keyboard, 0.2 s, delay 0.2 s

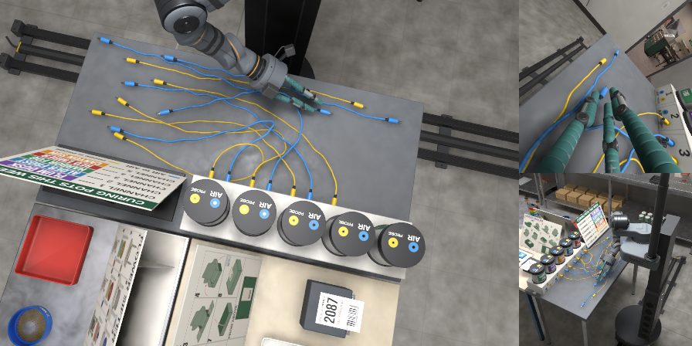R 192 1015 422, 83 50 -25, 48 -87 -15, 26. Base. Camera 1058, 3 98 20, 100 -3 0

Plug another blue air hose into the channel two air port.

> d4 f2 s1
